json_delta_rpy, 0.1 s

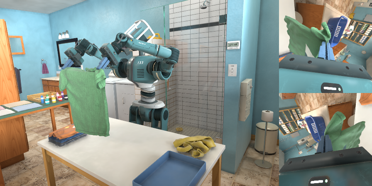R 670 -67 1326, 76 1 -64, -64 -1 -76, 2. L 668 249 1326, 77 1 -64, 64 1 77, 3. Base. Camera 1258 973 1382, -76 -62 -20, -63 78 -5

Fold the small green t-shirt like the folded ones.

{"right": {"position": {"x": 7.9, "y": -1.3, "z": -10.7}, "grip": 0.00}, "left": {"position": {"x": 8.2, "y": -0.8, "z": -10.8}, "grip": 0.00}}
